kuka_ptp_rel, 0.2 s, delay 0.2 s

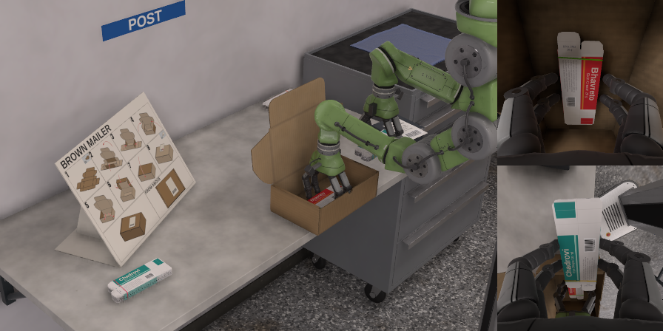R joints -3 -50 53 110 120 147 -27, 294 -185 125, 1 0 -100, -87 49 0, 53, tips 19 -35 146, 18 34 146, -18 34 146, -18 -35 146. L joints -33 -11 45 63 140 118 -36, 411 -22 23, 0 0 -100, 87 -49 0, 68, tips 19 42 146, 18 -42 146, -18 -42 146, -18 42 147. Torso joints 829. Base. Camera 188 1714 1161, 21 -83 -51, -97 -25 0

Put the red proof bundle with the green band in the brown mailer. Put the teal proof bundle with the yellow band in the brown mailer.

R: GRIP(37.9)
L: PTP_REL {A1 -0.02, A2 -1.95, A3 5.02, A4 1.08, A5 -3.91, A6 6.54, A7 -3.88}
L: GRIP(68.1)
